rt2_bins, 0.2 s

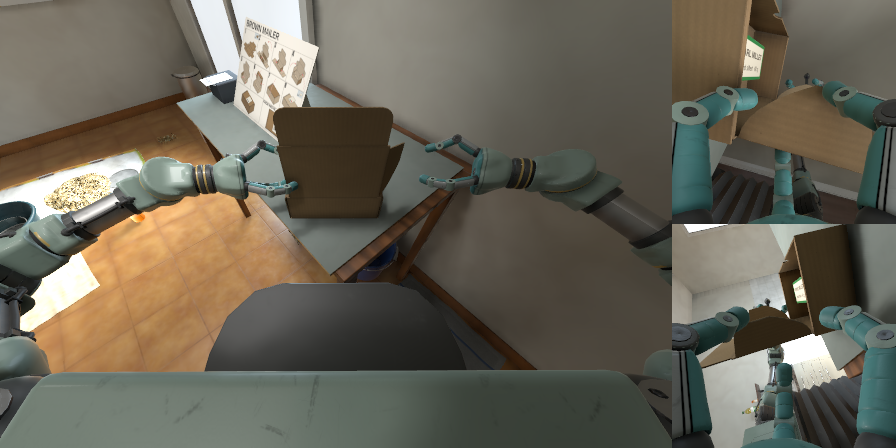R 494 -210 151, 34 92 -22, -67 8 -74, 71, tips 0 -43 147, 38 22 147, -37 22 146. L 496 111 136, 31 -93 -19, 64 6 76, 69, tips 0 47 146, 30 -18 145, -39 -24 147. Base. Head 0 54. Camera 98 -1 486, 59 0 -81, 0 -100 0

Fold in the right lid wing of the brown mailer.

0 123 134 130 114 149 106 128 128 128 128 128 128 128 128 128 128 128 128 128 128 128 128 158 128 128 128 127 128 128 129 128 128 128 128 128 128 128
